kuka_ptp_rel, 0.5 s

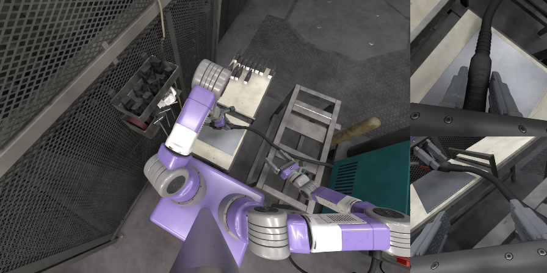R joints 61 61 14 111 62 44 12, 388 -208 87, 49 80 -36, 82 -56 -14, 94. L joints -16 60 -32 117 103 36 16, 442 100 85, 25 -45 -86, -89 -46 -1, 35. Torso joints 24. Camera 20 26 949, 32 17 -93, 46 -89 0

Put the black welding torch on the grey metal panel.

R: PTP_REL {A1 -0.01, A2 0.03, A3 -0.02, A4 -0.07, A5 -0.03, A6 0.04, A7 0.06}
L: PTP_REL {A1 2.65, A2 5.92, A3 1.37, A4 -2.97, A5 5.27, A6 1.34, A7 -4.42}
L: GRIP(74.8)
